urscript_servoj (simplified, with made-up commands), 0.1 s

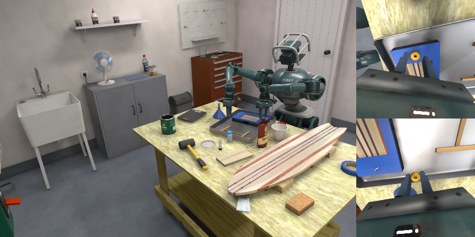R joints 117 25 -125 81 -62 73 -64, 533 -152 76, 1 0 -100, 95 32 1, 24. L joints 109 23 -103 110 -75 79 162, 379 41 69, 0 0 -100, 98 -20 0, 37. Torso joints 262. Base. Camera 1762 1051 794, -49 -77 -39, -82 57 -8
right: servoj([2.0460, 0.4306, -2.1767, 1.4187, -1.0761, 1.2794, -1.1125])
right: rq_move(199)
left: servoj([1.9024, 0.4009, -1.7991, 1.9257, -1.3145, 1.3832, 2.8306])
left: rq_move(169)
set_torso([0.262])
set_base([0.000, 0.000, 0.0000])

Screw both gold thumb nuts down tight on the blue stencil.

right: servoj([2.1451, 0.4952, -2.1997, 1.6133, -1.0622, 1.2671, -0.8614])
right: rq_move(208)
left: servoj([1.8874, 0.3991, -1.8128, 1.9308, -1.3354, 1.3675, 2.8369])
